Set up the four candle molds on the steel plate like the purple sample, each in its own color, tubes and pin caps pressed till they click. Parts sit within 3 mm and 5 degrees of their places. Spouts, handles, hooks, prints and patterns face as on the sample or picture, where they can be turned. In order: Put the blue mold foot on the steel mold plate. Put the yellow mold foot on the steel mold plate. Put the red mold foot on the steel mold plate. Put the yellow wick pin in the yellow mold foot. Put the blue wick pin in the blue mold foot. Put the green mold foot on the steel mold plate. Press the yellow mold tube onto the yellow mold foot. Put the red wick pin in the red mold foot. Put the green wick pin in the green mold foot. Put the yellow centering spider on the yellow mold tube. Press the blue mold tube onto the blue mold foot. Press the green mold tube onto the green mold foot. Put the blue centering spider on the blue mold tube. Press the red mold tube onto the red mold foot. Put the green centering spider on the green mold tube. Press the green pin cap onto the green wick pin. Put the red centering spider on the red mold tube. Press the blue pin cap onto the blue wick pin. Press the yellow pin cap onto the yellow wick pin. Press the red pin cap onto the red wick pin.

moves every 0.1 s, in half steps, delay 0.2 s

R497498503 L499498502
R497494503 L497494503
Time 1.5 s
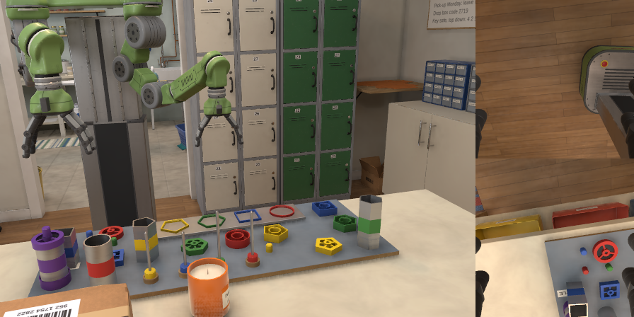C517 R383566490500600500599500510126t518426647i518574647m482574647r482426647e348518557 L477588583500600500401500490126t518574647i518426647m482426647r482574647e419553627

R497480503e500480497 L497480503e501482498
R496462502e500464497 L497462503e501466498
R496450502e500454497 L499448502e501454498
R496450505e500454497 L497448503e501452498
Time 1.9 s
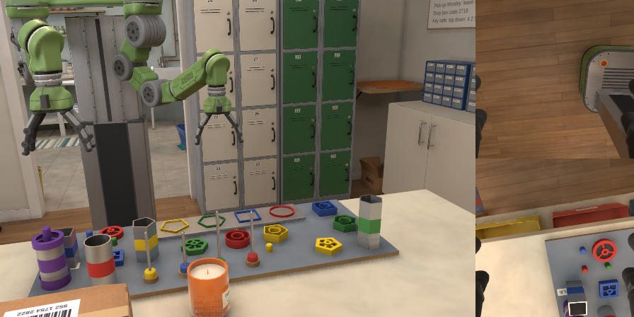C517 R383563490500600500599500510126t518426647i518574647m482574647r482426647e348517557 L477585583500600500401500490126t518574647i518426647m482426647r482574647e419551627

R497452503e501454498 L496452502e501454498
R497460503e501458498 L497460500e501462498
R497474503e500468500 L499476502e500474500
L499490502
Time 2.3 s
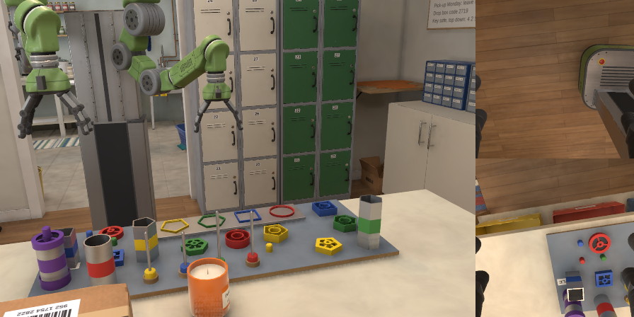C517 R383553490500600500599500510126t518426647i518574647m482574647r482426647e348507557 L477575584500600500401500490126t518574647i518426647m482426647r482574647e419541627

hold
hold
hold
R497498503
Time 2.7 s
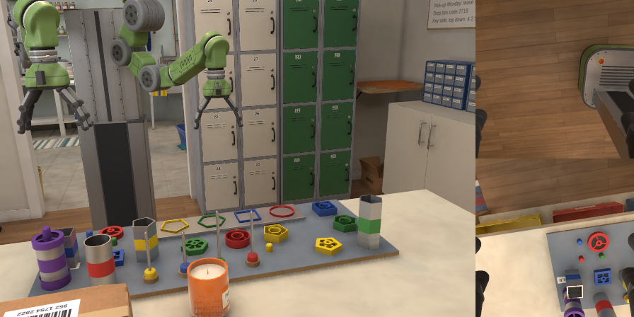C517 R383551490500600500599500510126t518426647i518574647m482574647r482426647e348503557 L477573583500600500401500490126t518574647i518426647m482426647r482574647e419538627

Rt500505500i500495500m500495500r500505500 L499498502500504500500t500495500i500505500m500505500r500495500
R500500506t500510500i500490500m500490500r500510500 L501498498500510500500t500489500i500511500m500511500r500489500
R505504507t500511500i500489500m500489500r500511500 L507498495500520500500t500489500i500512500m500512500r500488500
R508510509t500509500i500489500m500489500r500511500 L512498492500536500500t500491500i500511500m500511500r500489500
R512514513t500507500i500489500m500489500r500511500 L519498487498552499500t500493500i500511500m500511500r500489500
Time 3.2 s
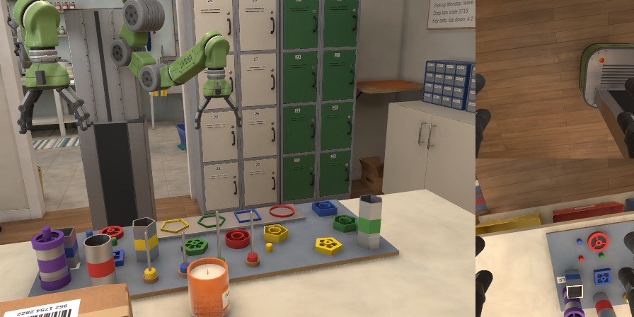C517 R383551490500600500599500510125t518430647i518570647m482570647r482430647e348503557 L477573583500600500400500492125t518570647i518430647m482430647r482570647e419537626

R515518516t500505500i500489500m500489500r500511500 L523496483498562499500t500495500i500511500m500511500r500489500
R517518517t500505500i500489500m500489500r500511500 L524496481500566500500t500495500i500511500m500511500r500489500
R518518518t500506500i500489500m500489500r500511500 L525494480500568500500t500493500i500511500m500511500r500489500
R517518517t500508500i500489500m500489500r500511500 L521496476498570499500t500492500i500511500m500511500r500489500
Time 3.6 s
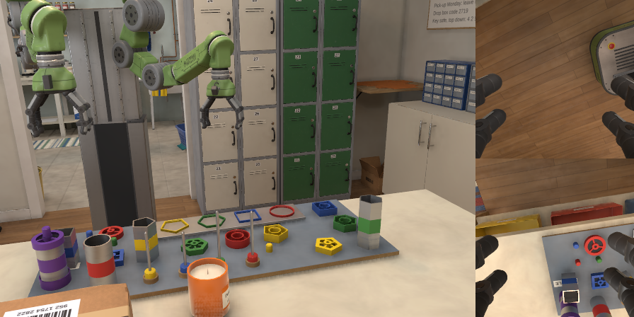C517 R386554492500600500599500510095t518443647i518554647m482554647r482446647e349506558 L481573580500600500404500528095t518557647i518447647m482447647r482553647e423536624

R517520517t500509500i500489500m500489500r500511500 L513496466498570499500t500492500i500504500m500504500r500495500
R517520517t500509500i500496500m500496500r500504500 L502496457498570499500t500491500i500505500m500505500r500495500
R516520519t500509500i500496500m500496500r500504500 L493494449498570499500t500491500
R516518519498500499500t500508500 L480494446498570499500t500499499i500507499m500507499r500493499
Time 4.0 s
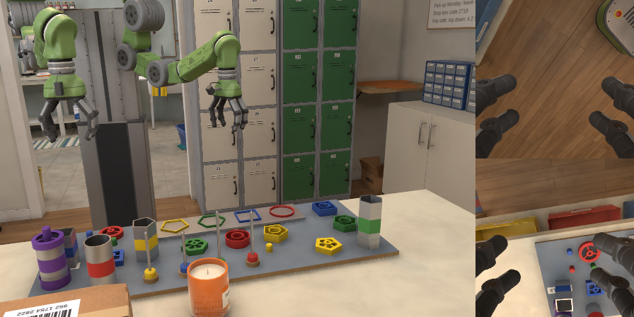C517 R391559495500600500599500510073t518452647i518540647m482540647r482460647e351509560 L486573574499600500431499572074t518548647i518458647m482458647r482542647e428533619

R516518519t500507499i500484497m500484497r500516497 L468496449498570499500t500484497i500529493m500529493r500472493
R516518519t500501500i500499500m500499500r500501500 L458496454500570500500t500498500i500502500m500502500r500498500
R516518519t500501500i500503500m500503500r500497500e506504502 L454496458500570500500t500500501i500492501m500492501r500508501e493502484
R516518519 L452496461498570499500t500505501e490506487
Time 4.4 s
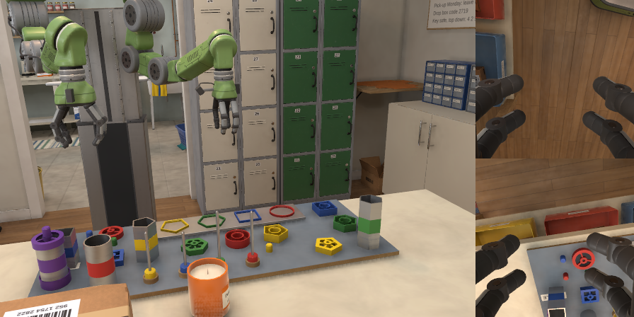C517 R395563498500600500599500510059t518461647i518537647m482537647r482463647e353513563 L484572564500600500471500596061t518541646i518464646m482464646r482536646e429530615

R516518519e505502504 L450496463498568499500e490506487
R516518519 L449496464499568502500
R514518520 L448496466499570502500
R516514519 L446498467500570500500
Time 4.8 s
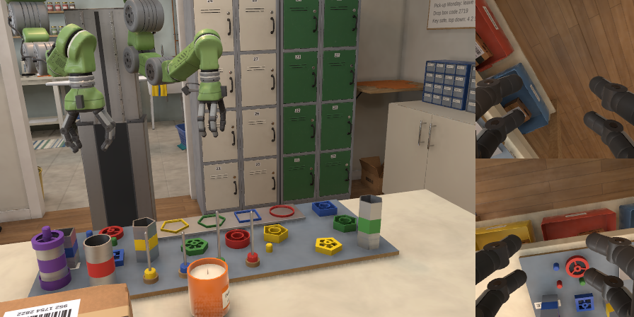C517 R399568502500600500599500510057t518463647i518536647m482536646r482464646e354514565 L473572553501600500529500596059t518538647i518463646m482463646r482537646e427530612

R514510520 L445498472500570500500
R514504520 L444496473500570500500
R514500520 L443498475500568500500
R514498520 L444498476499564502500
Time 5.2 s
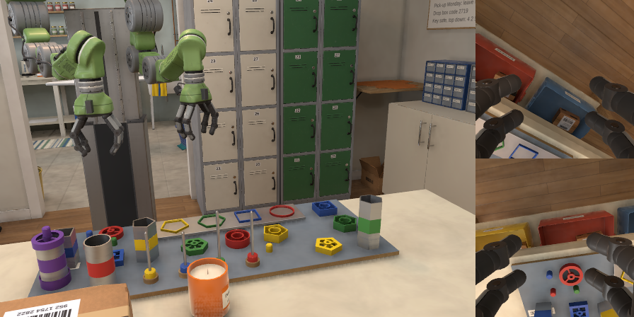C517 R403571505500600500599500510057t518463647i518536646m482536646r482464646e356517567 L464572546501600500569499573060t518538647i518462646m482462646r482538646e424529610

R511498518 L450498481499560502500
R510498513 L460498485500548500500
R505498510 L474498491500530500500
R502500507 L484498497500516500500
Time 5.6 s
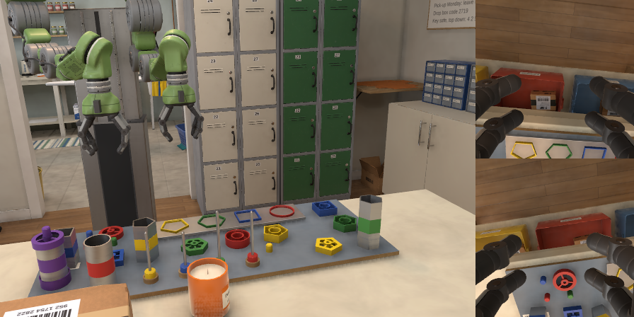C517 R406571509500600500599500510057t518463647i518536646m482536646r482464646e357517569 L451571540500600500597500525060t518538647i518462646m482462646r482538646e421527609

hold
hold
hold
hold
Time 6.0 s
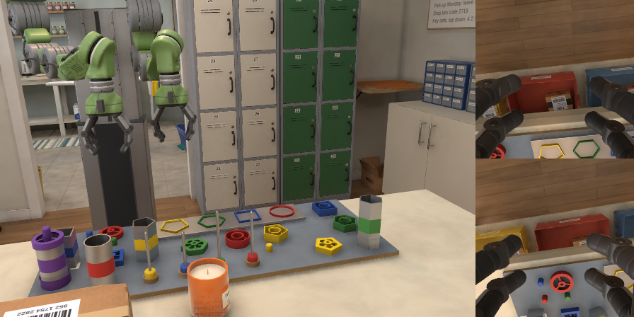C517 R408572510500600500599500510057t518463647i518536646m482536646r482464646e358518569 L447572539500600500599500510060t518538647i518462646m482462646r482538646e420526609

R496498502
R495496503 L496496502
R493496505 L495496503
hold
hold
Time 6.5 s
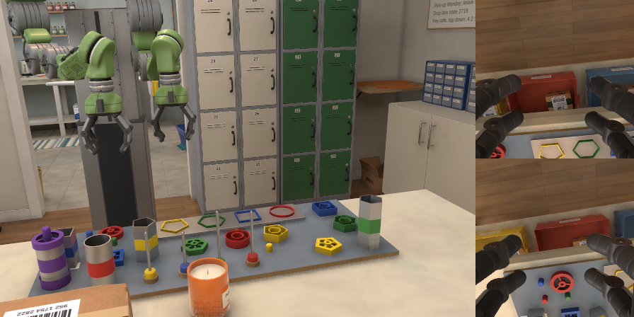C517 R407571510500600500599500510057t518463647i518536646m482536646r482464646e358518570 L447571539500600500599500510060t518538647i518462646m482462646r482538646e420526609

hold
hold
B502503501
B508509502
B514516504
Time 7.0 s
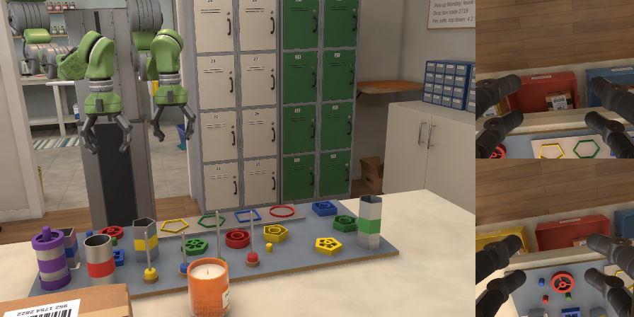C517 R407571511500600500599500510057t518463647i518536646m482536646r482464646e357518570 L447571539500600500599500511060t518538647i518462646m482462646r482538646e420526609

B521523506
L508504497 B526530508
B532536509
B536541510
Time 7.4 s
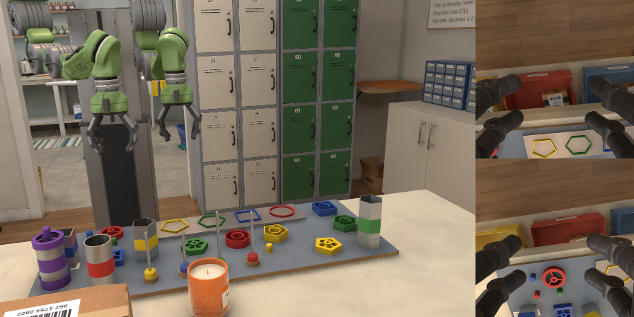C517 R412571508501600499599499511057t518463647i518536646m482536646r482464646e365518565 L452570537501600500599499511060t518538647i518462646m482462646r482538646e427526605

B539546511
B541549512
B543551513
B545552513
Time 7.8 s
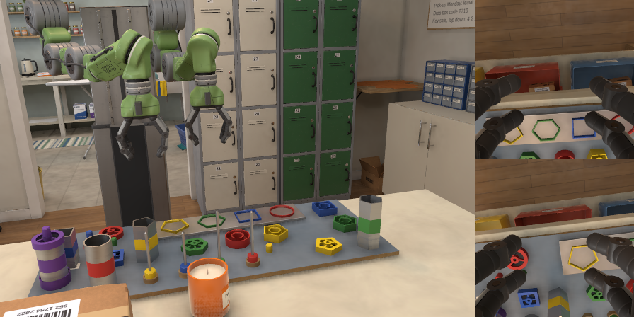C517 R438571495500600500599500514057t518463647i518536646m482536646r482464646e386518552 L477571525500600500599500515060t518538647i518462646m482462646r482538646e447526594

B546552513
B545551513
B542550513
B540547512
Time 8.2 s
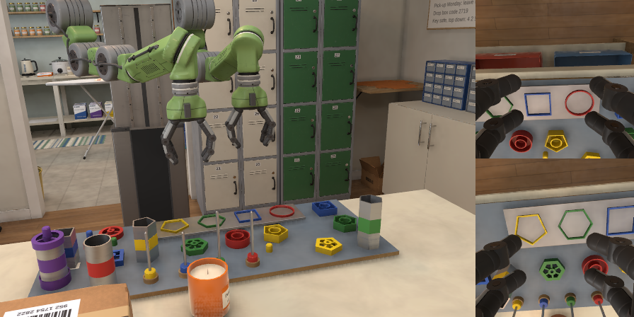C517 R469571482500600500598500518057t518463647i518536646m482536646r482464646e414518536 L506571513500600500598500518060t518538647i518462646m482462646r482538646e474526581

B537542510
B532537509
B527532508
B522525507
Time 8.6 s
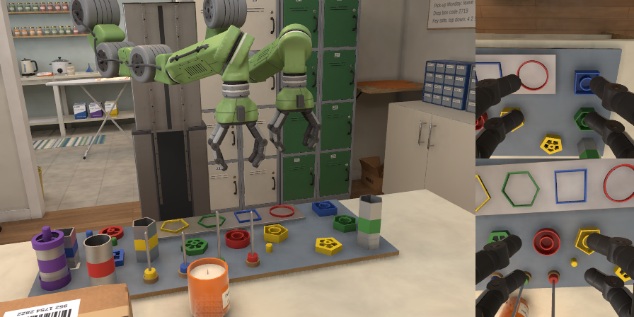C517 R497571470500600500598500522057t518463647i518536646m482536646r482464646e440518523 L533571503500600500598500522060t518538647i518462646m482462646r482538646e498526570

B516518505
B510511503
hold
hold
